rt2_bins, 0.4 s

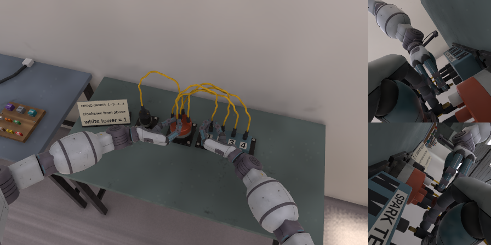R 819 -79 137, 94 34 0, -34 94 8, 6, tips 20 44 153, 34 72 155, 8 71 154. L 775 74 154, 90 -44 0, 44 90 0, 7, tips 21 -45 154, 33 -73 155, 9 -71 155. Camera 143 -172 1149, 53 17 -83, 29 -96 -2

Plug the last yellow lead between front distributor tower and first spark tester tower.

0 128 128 128 128 128 128 255 128 128 128 128 128 128 128 128 128 128 128 128 128 128 128 255 128 128 128 128 128 128 128 128 128
